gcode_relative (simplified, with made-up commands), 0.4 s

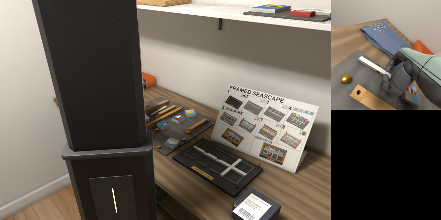R 657 28 11, 1 0 -100, 75 66 0, 2, tips 22 39 128, 25 69 130, 8 53 86, -13 49 76. Base. Camera -776 -137 782, 88 -5 -47, -7 -100 -3

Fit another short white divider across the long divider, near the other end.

G91 G1 X-0.6 Y-0.1 Z20.8 A0.0 B0.0 C0.0 S0.0
M100 (thumb) -0.1 2.2 -0.3
M100 (index) 0.4 -2.0 0.2
M100 (middle) 0.1 0.2 -6.1
M100 (ring) 0.0 0.6 -4.3
